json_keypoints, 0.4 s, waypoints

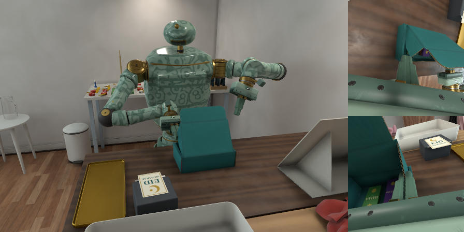R 536 -110 116, 97 1 -25, 2 -100 2, 2. L 529 153 198, 31 -40 -86, -10 -92 38, 0. Base. Camera 1374 -312 518, -92 20 -34, 22 98 0
{"right": {"points": [420.0, -111.7, 145.9, 536.1, -99.2, 116.0, 536.5, -120.9, 116.4]}, "left": {"points": [492.1, 200.9, 301.9, 528.2, 144.2, 202.0, 530.3, 162.6, 194.3]}, "base": [0.0, 0.0, 0.000]}

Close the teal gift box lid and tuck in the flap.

{"right": {"points": [420.3, -111.8, 145.1, 536.5, -100.5, 115.9, 536.8, -120.5, 116.2]}, "left": {"points": [564.3, 154.8, 343.5, 556.6, 86.6, 244.6, 555.5, 103.9, 234.8]}, "base": [-0.1, 0.2, 0.000]}
